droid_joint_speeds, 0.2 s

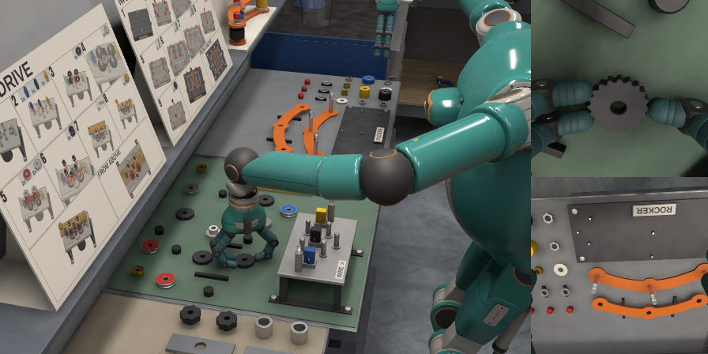R joints 82 92 -38 126 -63 106 150, 321 -296 253, 0 0 -100, -1 100 0, 126, tips 0 -75 146, 12 74 147, -12 74 147. L joints 76 70 -74 79 -88 76 -128, 527 381 -1, 0 0 -100, -90 -44 0, 37, tips 0 28 130, 12 -26 130, -12 -25 130. Torso joints 472. Base. Camera 216 1522 919, 20 -83 -52, -97 -23 0

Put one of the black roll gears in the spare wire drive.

[0.00, 0.00, 0.00, 0.00, 0.00, 0.00, 0.00, 0.00, 0.000, 0.000, 0.000, 0.000, 0.000, 0.000, 0.000, 0.000, 0.000, 0.00, 0.00, 0.00, 0.00, 0.00, 0.00, 0.00, 0.85, 0.000, -0.020, -0.007, 0.000, 0.015, -0.004, 0.000, 0.016, -0.003, 0.000, 0.000, 0.000, 0.00]
